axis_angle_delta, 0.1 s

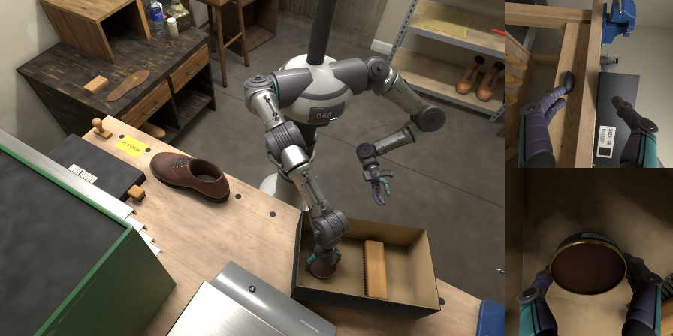R 497 -141 898, 18 1 -98, -9 100 0, 70, tips 0 -42 96, 8 40 97, -8 40 97. L 342 146 851, 99 -12 -5, 5 0 100, 50, tips 0 31 96, 8 -31 97, -8 -30 97. Camera 699 -391 1705, -55 15 -82, 26 97 1

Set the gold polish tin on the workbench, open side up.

right position: 0.0 0.0 0.0; gripper: 5.3; thumb: 0.0 2.8 -0.2; index: 0.0 -2.1 0.0; middle: 0.0 -2.2 0.0
left position: 0.0 0.0 0.0; gripper: 5.1; thumb: 0.0 -0.1 0.0; index: 0.0 0.0 0.0; middle: 0.0 0.0 0.0
